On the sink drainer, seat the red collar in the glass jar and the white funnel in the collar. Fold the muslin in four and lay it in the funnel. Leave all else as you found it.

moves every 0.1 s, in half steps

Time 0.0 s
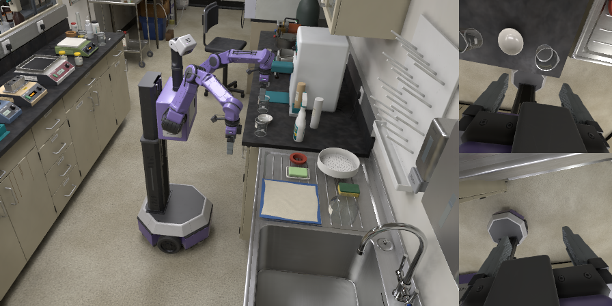C536 R508765630500600500491500400094e460704698 L549746735500600500491500400094e485718782

hold
R500496500 L500496500
R500488500e500488500 L500488500e500488500
R500476500e500476500 L500476500e500474500
R500462500e500460500 L500462500e498458502
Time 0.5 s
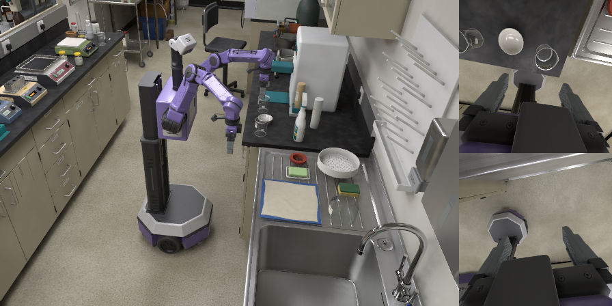C536 R508763630500600500491500400094e460702698 L550745734500600500491500400094e485716782

R498450502e500452500 L500450500e500454500
R500440500e498448500 L500440500e504454496
R500436500e496448498 L500436500e504456496
R500442500e498448498 L500442502e504454496
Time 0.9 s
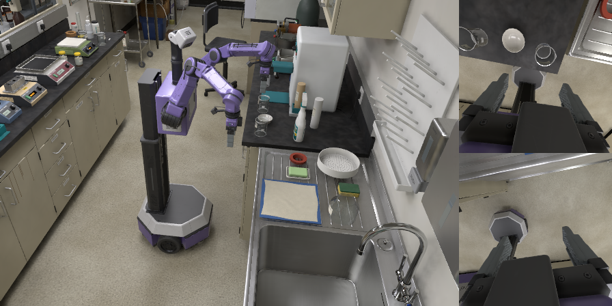C536 R508753630500600500491500400094e459693698 L549734735500600500491500400094e486708781

R500448500e498450500 L500446500e500452500
R500454500e500450500 L500454500e498448502
R500452500e500450500 L500452500e498448502
R500450502e500450500 L500450500e500448500
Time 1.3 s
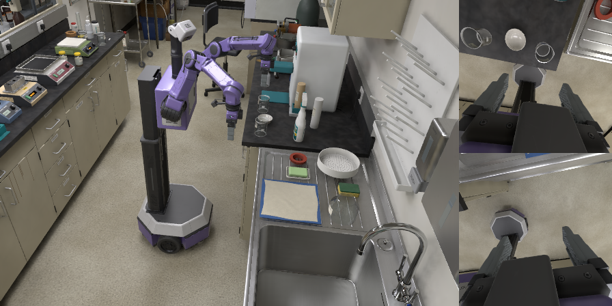C536 R508744629500600500491500400094e459684698 L549725735500600500491500400094e486699781

R500448502e500450502 L500448500e500450500
R500448500e500450502 L500448500e500450500
R498450500e500450500 L500450500e500448500
R500448500e500448500 L500448500e500448500
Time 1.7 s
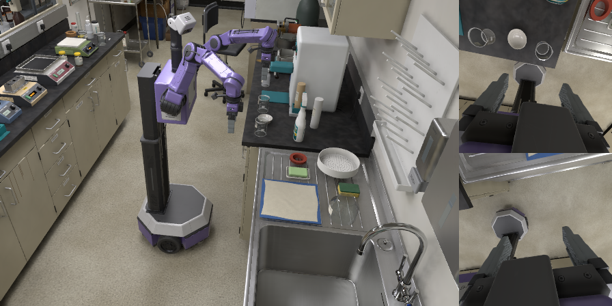C536 R508734630500600500491500400094e459674698 L550716735500600500491500400094e486690781

R500448500e500448500 L500448500e500448500
R500446500e500448500 L500446500e500448500
R498450500e500448500 L500450500e498446502
R500450500e500448500 L498450500e498446502
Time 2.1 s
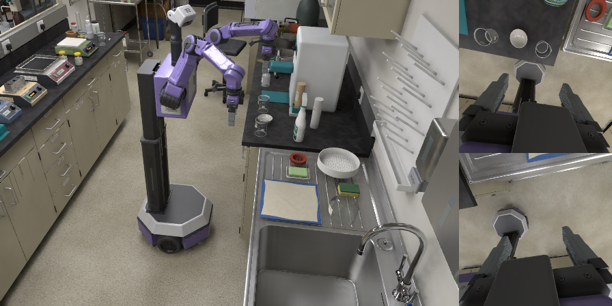C536 R508725630500600500491500400094e459665698 L550706734500600500491500400094e486680781

R500456500e502450500 L498456502e496444504
R500466500e504456502 L500464502e494446504
R500480502e504470502 L500478502e496464504
hold
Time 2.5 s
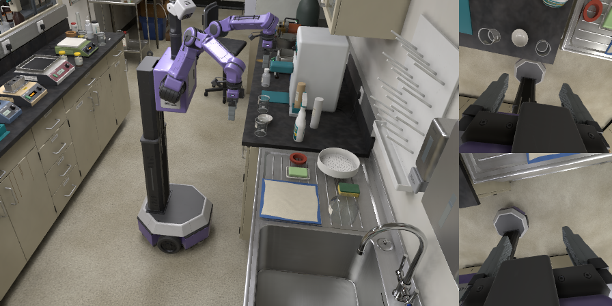C536 R507718630500600500491500400094e460657698 L549700735500600500491500400094e485671782

L500498500
R500498500
hold
hold
hold
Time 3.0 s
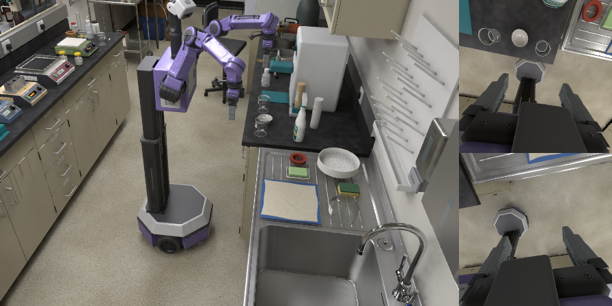C536 R508718630500600500491500400094e460657699 L549700735500600500491500400094e485671782

R500498500 Le506502506
Le512504512
Le515506517
Le517506517
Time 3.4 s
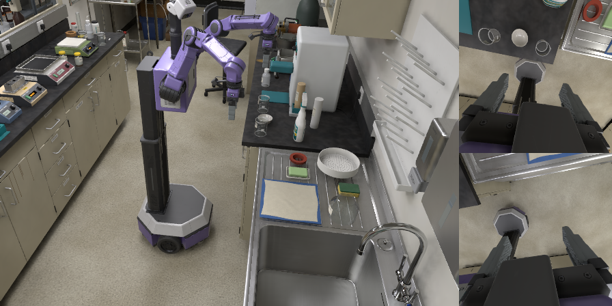C536 R508718630500600500491500400094e460657698 L549700735500600500491500400094e487671784

hold
hold
hold
hold
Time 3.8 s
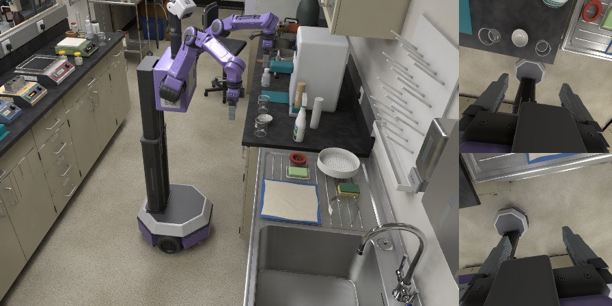C536 R508718630500600500491500400094e460657698 L549699735500600500491500400094e488672785

B500500498
B500500492
B500500483
B500500473
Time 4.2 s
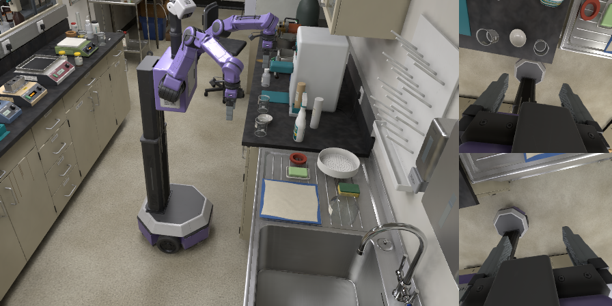C536 R504718627500600500489500401094e459657698 L549699731500600500488500401094e489672784

R496500496 L498500496 B500500465
L498500494 B500500457
B500500449
B500500442
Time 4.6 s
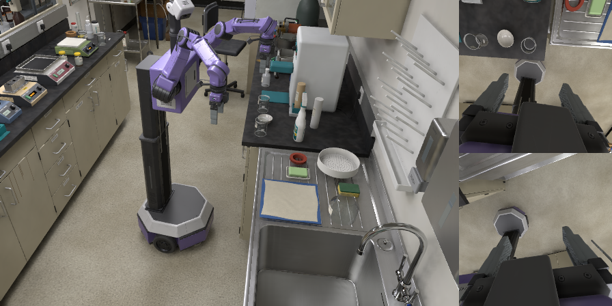C536 R488718617500600500476500403094e452656693 L546700714500600500476500403094e492672775

R498500500 B500500436
L498498500 B500500430
L498498498 B500500425
B500500420
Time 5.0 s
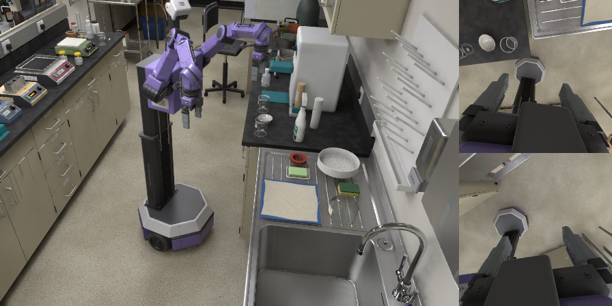C536 R460718606500600500457500410094e441656687 L536699689500600500457500410094e496672760

B500500417
R498498500 B500500414
B500500412
B500500411
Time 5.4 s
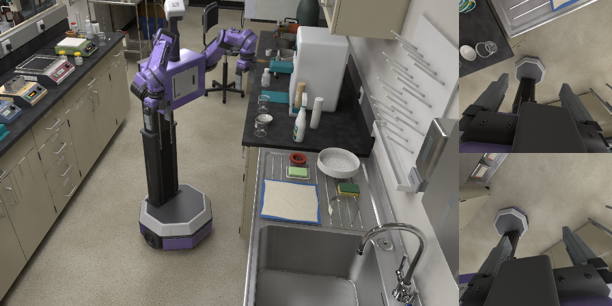C536 R424718599500600500436500423094e426656684 L518699662500600500436500423094e496672741

R498500502 B500500411
B500500412
B500500413
B500500416
